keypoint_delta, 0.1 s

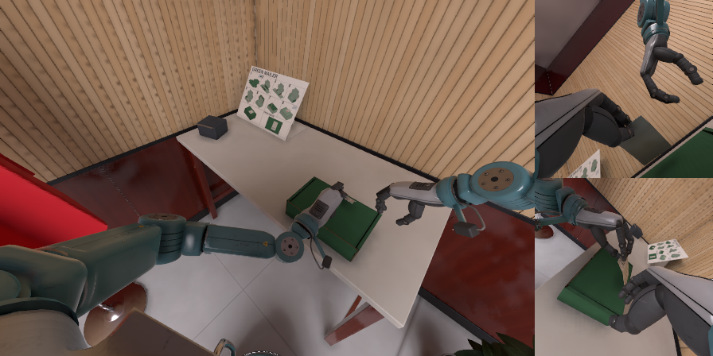R 327 426 303, 3 100 3, -59 -1 81, 34, tips 15 22 124, 21 71 125, 4 71 126. L 210 420 363, 63 42 66, -29 91 -30, 0, tips 16 -40 123, 22 -51 126, 4 -52 124. Base. Head 22 44. Camera 1364, 0 69 72, 100 0 0

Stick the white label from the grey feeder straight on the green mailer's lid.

R500500500498500503503500496t500500501i500500500m500500500 L500501499501501500502501500t502491497i499507497m500503499 B500500500 E499500
